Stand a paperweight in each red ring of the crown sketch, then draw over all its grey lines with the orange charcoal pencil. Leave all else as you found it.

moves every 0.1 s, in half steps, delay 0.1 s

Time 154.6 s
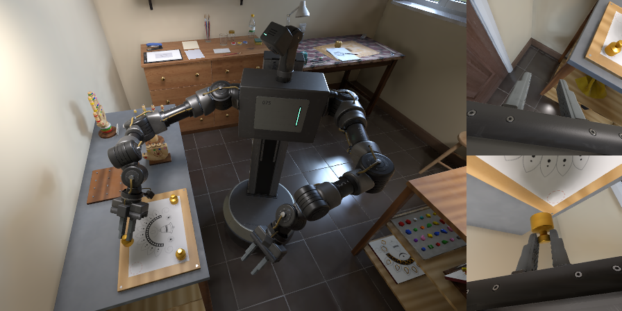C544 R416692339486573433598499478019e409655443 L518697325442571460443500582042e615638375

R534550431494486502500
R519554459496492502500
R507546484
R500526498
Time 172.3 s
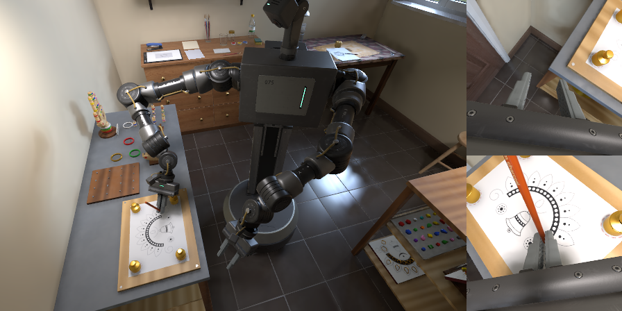C544 R431711382484577438403500526005e401630469 L498698329453580463438500579042e583626384

R490514508
R492516508
R498510504
R500504502
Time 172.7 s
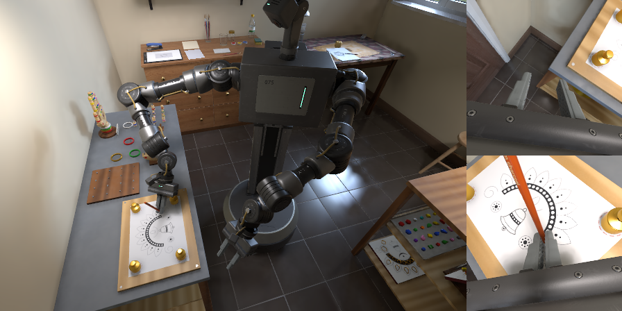C544 R430713383484577438403500526005e400630470 L498698329453580463438500579042e583626384

hold
hold
R498500508
R496502514
R499502520
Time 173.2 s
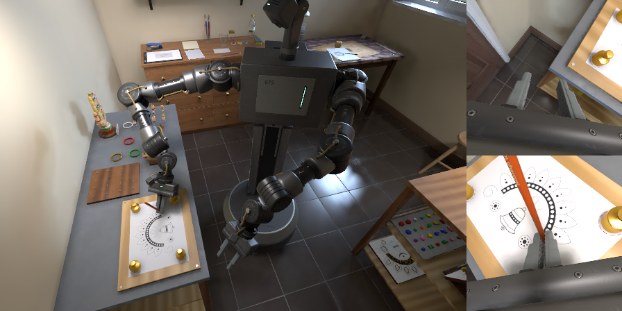C544 R430713384484576438403500526005e400630470 L498698329453580463438500579042e583626384

R503502520
R509502520
R513502518
R516502513
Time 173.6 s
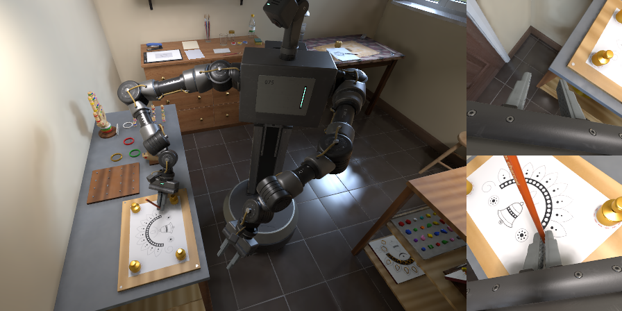C544 R431713388483576437403500526005e400629473 L498698329453580463438500579042e583626384

R518502507
R520502501
R520500497
R514496496
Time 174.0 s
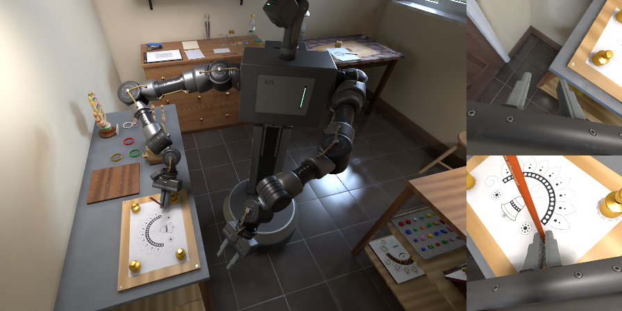C544 R434713389483576438403500526005e400630472 L498698329453580463438500579042e583626384

R508492494
R495492478
R485496464
R487504470
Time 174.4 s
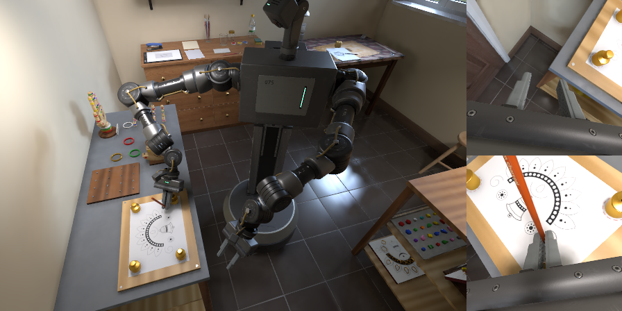C544 R435712387484576438403500526005e400630471 L498698329453580463438500579042e583626384

R498508486
R510506498
R514502502
R516502503
